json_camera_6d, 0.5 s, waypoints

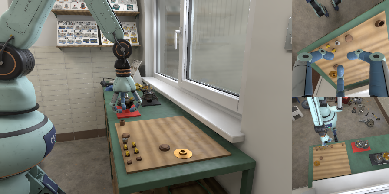R -85 60 775, 2 96 27, 70 -21 69, 36, tips 0 -26 132, 23 13 133, -22 13 133. Base. Camera 403, -2 -97 -26
{"arm": {"position": [-0.085, 0.060, 0.775], "rotation": [-0.719, -0.172, 0.674, 0.695, -0.206, 0.689], "gripper": 0.036, "thumb": [0.000, -0.026, 0.132], "index": [0.023, 0.013, 0.133], "middle": [-0.022, 0.013, 0.133]}, "base": [0.000, 0.000, 0.000]}

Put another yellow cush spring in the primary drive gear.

{"arm": {"position": [-0.081, 0.162, 0.691], "rotation": [-0.194, -0.250, 0.949, 0.981, -0.070, 0.183], "gripper": 0.036, "thumb": [0.000, -0.026, 0.132], "index": [0.023, 0.013, 0.133], "middle": [-0.022, 0.013, 0.133]}, "base": [0.000, 0.000, 0.000]}
